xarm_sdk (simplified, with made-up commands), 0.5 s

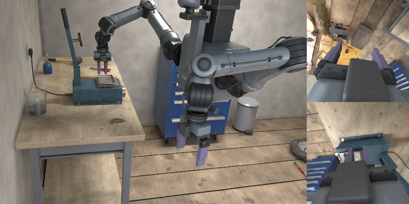R 346 -526 232, 1 0 -100, 98 -21 1, 28. L 423 434 297, 0 0 -100, 0 -100 0, 94. Base. Camera 954 1023 837, -49 -76 -43, -86 50 8
right.set_servo_cartesian([345.7, -525.8, 232.1, 179.5, 0.1, 77.9])
right.set_gripper_position(255)
left.set_servo_cartesian([422.9, 434.2, 296.9, 180.0, -0.1, 0.0])
left.set_gripper_position(850)
base.move(0.0, 0.0, 0.0)

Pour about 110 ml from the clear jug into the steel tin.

right.set_servo_cartesian([346.2, -525.4, 232.1, 179.5, 0.1, 77.9])
left.set_servo_cartesian([423.4, 434.7, 297.3, 180.0, 0.0, 0.0])
base.move(92.2, 29.8, 5.5)
